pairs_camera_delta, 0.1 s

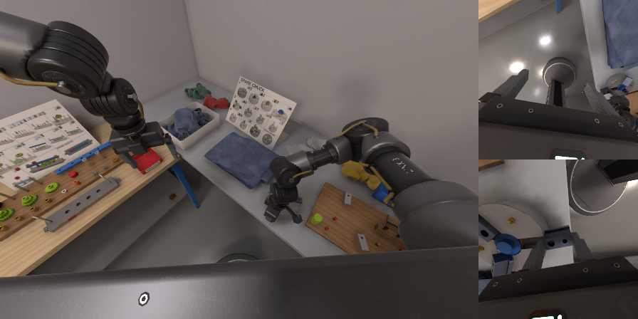R 144 232 689, 0 60 80, -58 65 -49, 52. L -259 0 489, 0 60 80, 96 -22 16, 110. Base. Camera 761, 0 -60 -80

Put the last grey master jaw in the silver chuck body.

R: position x=+2 y=-3 z=+1 rotation rx=+0.0 ry=+1.9 rz=+2.5 grip=-10 | L: position x=+0 y=+0 z=+0 | base forward=+0 left=+0 turn_left=+0.0
